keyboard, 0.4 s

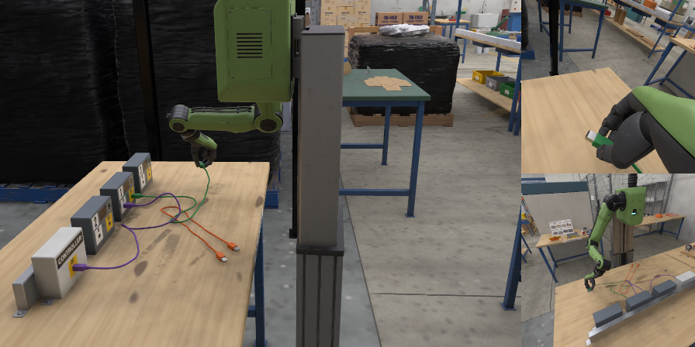R -220 561 1638, -18 97 19, 84 5 54, 10, tips 16 34 124, 24 60 125, 6 59 125, -10 42 56. Base. Camera 645, -1 35 94, 100 2 0

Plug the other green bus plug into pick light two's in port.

> d1 s1 x10
